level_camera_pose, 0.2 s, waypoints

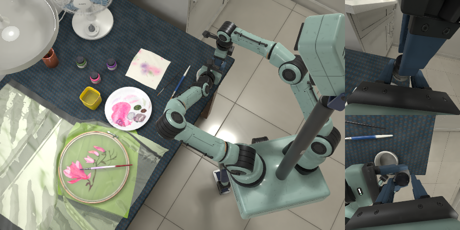R 241 1519 828, 0 100 0, 36 0 93, 45. L 240 1560 829, 44 41 80, 87 0 -49, 45. Camera 1661, 2 94 34, 100 -2 0
R560880457500600500536500593045 L560890457544541580587500451045

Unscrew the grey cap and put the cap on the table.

L560890457543541580588500453035
